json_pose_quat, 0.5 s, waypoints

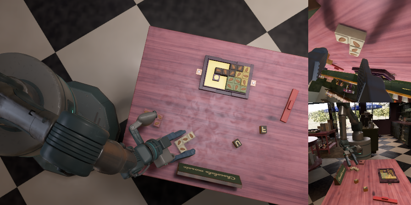R 572 64 54, 56 55 -62, -71 70 -2, 58. Base. Camera 513 -49 1272, -5 16 -99, 96 28 -1
{"arm": {"position": [0.572, 0.064, 0.054], "rotation": [0.405, -0.352, 0.828, 0.162], "gripper": 0.058}, "base": [0.000, 0.000, 0.000]}

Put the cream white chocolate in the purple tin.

{"arm": {"position": [0.568, 0.053, 0.050], "rotation": [0.403, -0.361, 0.824, 0.167]}, "base": [0.001, 0.000, 0.000]}
